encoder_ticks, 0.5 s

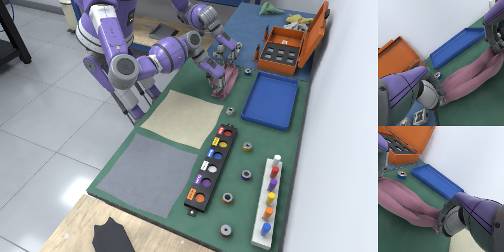R joints 70 41 -70 117 19 -80 71, 483 -99 39, 3 0 -100, 100 0 3, 0, tips 16 42 122, 21 57 124, 4 58 124, -12 55 122. L joints 43 26 -38 120 6 -88 44, 471 101 39, 3 1 -100, -100 0 -3, 0, tips 15 -42 122, 21 -56 124, 4 -56 124, -13 -54 122. Torso joints 437. Base. Camera 728 -946 731, -27 63 -73, 92 39 0
2846,2512,1247,3383,2265,1133,2856,0,16,42,122,21,57,124,4,58,124,-12,55,122,2543,2346,1610,3410,2116,1050,2554,0,15,-42,122,21,-56,124,4,-56,124,-13,-54,122,437,0,0,2048

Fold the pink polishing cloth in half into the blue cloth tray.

2878,2520,1253,3422,2280,1097,2861,0,16,47,121,20,53,124,4,56,124,-12,54,122,2574,2350,1616,3443,2133,1013,2558,0,16,-47,120,20,-51,123,4,-55,124,-13,-53,122,437,0,0,2048
